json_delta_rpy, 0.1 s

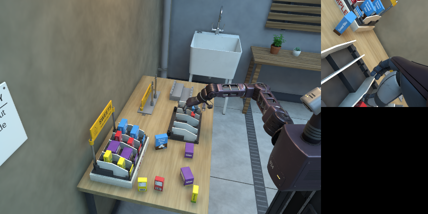R 378 -523 132, -1 -23 -97, 100 -9 1, 40, tips 12 13 104, 20 66 105, 6 66 106, -9 34 56, -18 33 50. Base. Camera 635 587 965, -6 -81 -58, -100 4 4

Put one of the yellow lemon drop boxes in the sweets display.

{"arm": {"position": {"x": 15.2, "y": 24.1, "z": -1.5}, "rotation": {"roll": 0.4, "pitch": 0.1, "yaw": 4.7}}}
